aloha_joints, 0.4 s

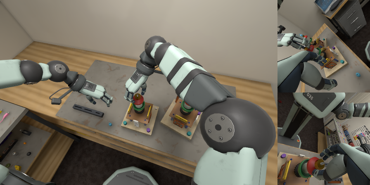R joints 126 0 45 65 4 -85 -113, 466 35 236, 0 0 -100, -82 58 0, 38, tips 12 14 104, 20 64 105, 5 64 105, -8 33 55. L joints 163 33 5 121 -6 -38 -81, 409 181 204, 0 0 -100, -21 98 0, 51, tips 13 -8 105, 20 -71 106, 5 -71 105, -8 -34 56. Torso joints 680. Base. Camera 219 -87 675, 50 23 -83, 32 -94 -7
[2.853, 0.570, 0.082, 2.107, -0.097, -0.666, -1.409, 0.63, 0.013, -0.008, 0.105, 0.020, -0.071, 0.106, 0.005, -0.071, 0.105, -0.008, -0.034, 0.056, 2.204, -0.008, 0.794, 1.128, 0.063, -1.485, -1.967, 0.47, 0.012, 0.014, 0.104, 0.020, 0.064, 0.105, 0.005, 0.064, 0.105, -0.008, 0.033, 0.055, 0.680, 0.000, 0.000, 0.000]

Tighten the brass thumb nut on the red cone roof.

[2.852, 0.570, 0.081, 2.107, -0.097, -0.666, -1.409, 0.62, 0.013, -0.008, 0.105, 0.020, -0.070, 0.106, 0.005, -0.071, 0.105, -0.008, -0.034, 0.056, 2.204, -0.008, 0.794, 1.127, 0.064, -1.485, -1.965, 0.32, 0.012, 0.019, 0.104, 0.020, 0.058, 0.105, 0.005, 0.058, 0.105, -0.008, 0.033, 0.055, 0.680, 0.000, 0.000, 0.000]
